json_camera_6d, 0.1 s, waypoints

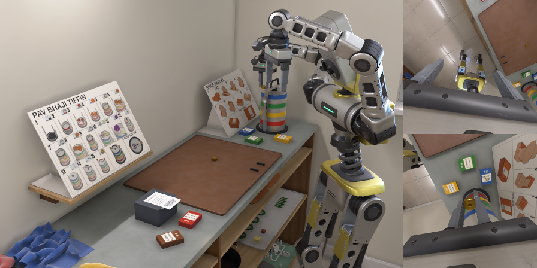R 315 -246 2271, 0 93 37, -83 -21 52, 24. L 249 -170 1505, 0 92 39, -26 -37 89, 110. Base. Camera 928, 0 -92 -38
{"right": {"position": [0.315, -0.246, 2.271], "rotation": [-0.563, 0.303, -0.769, -0.827, -0.211, 0.521], "gripper": 0.024}, "left": {"position": [0.249, -0.170, 1.505], "rotation": [-0.966, 0.100, -0.237, -0.257, -0.372, 0.892], "gripper": 0.110}, "base": [0.000, 0.000, 0.000]}

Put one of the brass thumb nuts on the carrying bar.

{"right": {"position": [0.333, -0.261, 2.304], "rotation": [-0.354, 0.358, -0.864, -0.935, -0.138, 0.326], "gripper": 0.000}, "left": {"position": [0.248, -0.170, 1.505], "rotation": [-0.966, 0.100, -0.237, -0.257, -0.371, 0.892], "gripper": 0.110}, "base": [0.000, 0.000, -0.001]}
